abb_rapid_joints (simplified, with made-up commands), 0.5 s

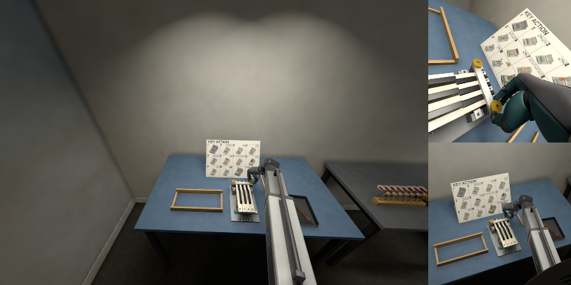R joints 12 85 131 26 -65 -52, 712 -64 114, -8 -4 -100, 83 55 -9, 19, tips 14 28 122, 24 62 123, 6 62 122, -8 28 65, -17 31 56. Torso joints 693. Base. Camera 43 173 872, 83 2 -56, 3 -100 0
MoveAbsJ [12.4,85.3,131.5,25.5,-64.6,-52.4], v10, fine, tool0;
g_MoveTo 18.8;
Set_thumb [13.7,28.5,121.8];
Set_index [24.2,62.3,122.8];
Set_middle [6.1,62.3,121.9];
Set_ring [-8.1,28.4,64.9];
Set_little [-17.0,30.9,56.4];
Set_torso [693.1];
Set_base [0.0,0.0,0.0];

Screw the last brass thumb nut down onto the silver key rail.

MoveAbsJ [4.0,85.0,95.6,-13.5,-55.6,26.7], v400, fine, tool0;
g_MoveTo 3.9;
Set_thumb [18.1,50.7,113.6];
Set_index [22.0,50.5,120.0];
Set_middle [5.7,53.6,118.2];
Set_ring [-8.3,28.7,64.0];
Set_little [-16.2,30.9,57.4];
